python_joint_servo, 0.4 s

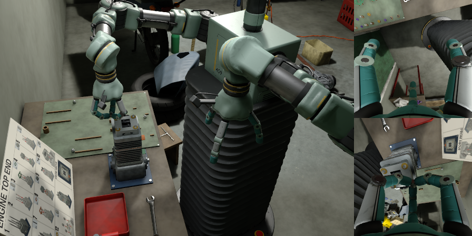R joints 103 19 -94 89 -113 110 -85, 516 -60 265, -1 0 -100, 47 -89 0, 8, tips 0 -12 131, 11 6 131, -11 6 131. L joints 126 63 -91 123 -109 135 -76, 339 303 386, 0 0 -100, 0 -100 0, 142, tips 0 82 147, 71 -41 147, -71 -41 147. Torso joints 379. Base. Camera 790 778 971, -41 -66 -63, -86 51 3
right.servo_j([1.803, 0.339, -1.648, 1.548, -1.970, 1.926, -1.477])
right.gripper.move(0.008)
right.move_thumb(0.000, -0.012, 0.131)
right.move_index(0.011, 0.006, 0.131)
right.move_middle(-0.011, 0.006, 0.131)
left.servo_j([2.203, 1.093, -1.590, 2.142, -1.898, 2.354, -1.319])
left.gripper.move(0.142)
left.move_thumb(0.000, 0.082, 0.147)
left.move_index(0.071, -0.041, 0.147)
left.move_middle(-0.071, -0.041, 0.147)
torso.move(0.379)
base.move(0.000, 0.000, 0.000)

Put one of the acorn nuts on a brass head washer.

right.servo_j([1.739, 0.286, -1.622, 1.564, -2.024, 1.905, -1.420])
right.gripper.move(0.000)
right.move_thumb(0.000, -0.006, 0.128)
right.move_index(0.001, 0.001, 0.125)
right.move_middle(-0.001, 0.001, 0.125)
left.servo_j([2.202, 1.092, -1.589, 2.143, -1.897, 2.353, -1.317])
